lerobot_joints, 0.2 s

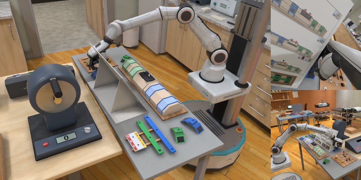R joints 24 38 72 6 42 -38, 787 -259 46, 0 1 -100, 99 -13 0, 0, tips 24 53 154, 26 75 156, 10 63 89, -14 60 80, -31 59 72. Torso joints 321. Base. Camera 1107 1013 825, -34 -73 -59, -91 41 2
{"j1.pos": 24.0, "j2.pos": 37.6, "j3.pos": 71.7, "j4.pos": 6.1, "j5.pos": 42.2, "j6.pos": -37.9, "grip.pos": 0, "thumb_x.pos": 24.3, "thumb_y.pos": 53.2, "thumb_z.pos": 154.2, "index_x.pos": 26.5, "index_y.pos": 75.1, "index_z.pos": 156.3, "middle_x.pos": 9.6, "middle_y.pos": 63.0, "middle_z.pos": 89.2, "ring_x.pos": -14.4, "ring_y.pos": 59.9, "ring_z.pos": 79.8, "little_x.pos": -31.3, "little_y.pos": 59.5, "little_z.pos": 72.3, "t1.pos": 320.6, "forward.pos": 0.0, "left.pos": 0.0, "turn_left.pos": 0.0}

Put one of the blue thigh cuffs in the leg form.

{"j1.pos": 24.6, "j2.pos": 38.0, "j3.pos": 70.1, "j4.pos": 5.7, "j5.pos": 43.8, "j6.pos": -38.6, "grip.pos": 0, "thumb_x.pos": 25.5, "thumb_y.pos": 59.8, "thumb_z.pos": 151.6, "index_x.pos": 27.7, "index_y.pos": 69.2, "index_z.pos": 153.3, "middle_x.pos": 9.5, "middle_y.pos": 63.1, "middle_z.pos": 88.8, "ring_x.pos": -14.8, "ring_y.pos": 60.5, "ring_z.pos": 79.6, "little_x.pos": -30.7, "little_y.pos": 59.5, "little_z.pos": 72.0, "t1.pos": 320.5, "forward.pos": 0.1, "left.pos": 0.0, "turn_left.pos": 0.0}
